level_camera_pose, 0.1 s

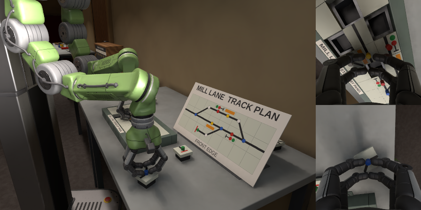R -44 394 521, 0 100 0, -95 0 -31, 11, tips 18 -14 130, 18 13 130, -18 6 131, -18 -7 131. L -121 378 876, 0 100 0, 100 0 -1, 14, tips 18 16 130, 18 -15 130, -18 -10 130, -18 8 130. Base. Camera 423, -1 34 94, 100 2 0
R489598380500600500405500469011t500500500i500500500m500500500r500500500 L470595469500600500600500499014t500500500i500500500m500500500r500500500 B500500500

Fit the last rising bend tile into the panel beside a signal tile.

R489598380500600500405500469000t500504498i500493497m500496496r500504496 L473590472500600500600500499024t500505500i500494500m500491500r500510500
